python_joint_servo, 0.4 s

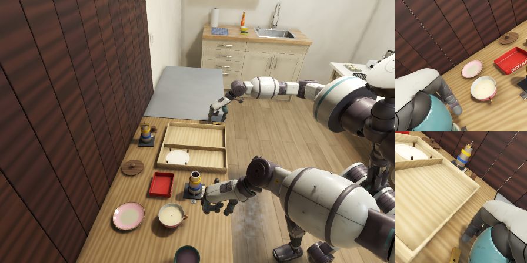R joints -29 52 57 110 72 -53 -3, 403 -731 39, 1 0 -100, 99 -17 1, 41, tips 22 16 153, 21 100 155, 9 54 93. L joints 140 35 -117 116 63 -54 74, 707 10 201, 1 0 -100, -94 34 0, 27, tips 21 -25 153, 22 -91 155, 9 -54 92. Torso joints 427. Camera 936 414 900, -26 -75 -61, -95 30 4
right.servo_j([-0.512, 0.911, 0.990, 1.924, 1.250, -0.927, -0.051])
right.gripper.move(0.041)
right.move_thumb(0.022, 0.016, 0.153)
right.move_index(0.021, 0.100, 0.155)
right.move_middle(0.009, 0.054, 0.093)
left.servo_j([2.444, 0.617, -2.038, 2.026, 1.092, -0.937, 1.284])
left.gripper.move(0.027)
left.move_thumb(0.021, -0.025, 0.153)
left.move_index(0.022, -0.091, 0.155)
left.move_middle(0.009, -0.054, 0.092)
torso.move(0.427)

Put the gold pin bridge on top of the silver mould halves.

right.servo_j([-0.499, 0.905, 0.944, 1.907, 1.235, -0.892, -0.060])
right.gripper.move(0.042)
right.move_thumb(0.022, 0.015, 0.153)
left.servo_j([2.444, 0.615, -2.038, 2.025, 1.092, -0.937, 1.284])
left.move_thumb(0.021, -0.024, 0.153)
left.move_middle(0.009, -0.055, 0.092)
